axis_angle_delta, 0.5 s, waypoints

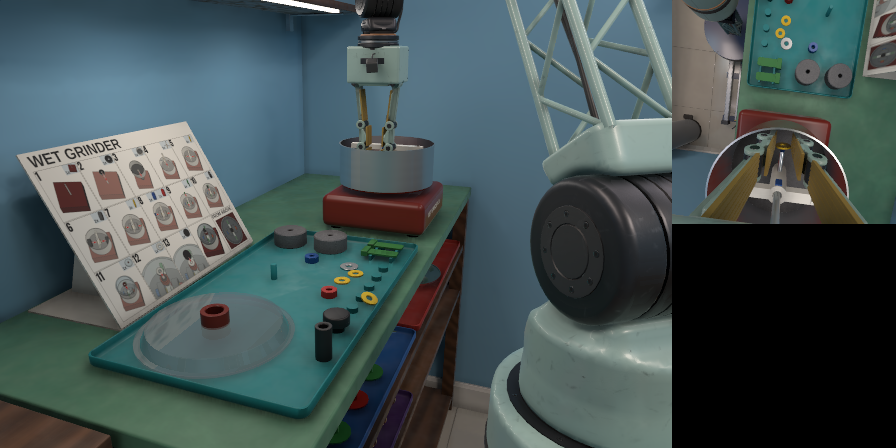R 482 -605 180, 0 0 -100, 100 1 0, 29. Base. Camera 114 549 408, 36 -88 -31, -93 -38 0

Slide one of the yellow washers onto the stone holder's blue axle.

position: 0.0 -0.5 -1.4; rotation: 0.75 -0.66 0.01 0.2; gripper: 2.7
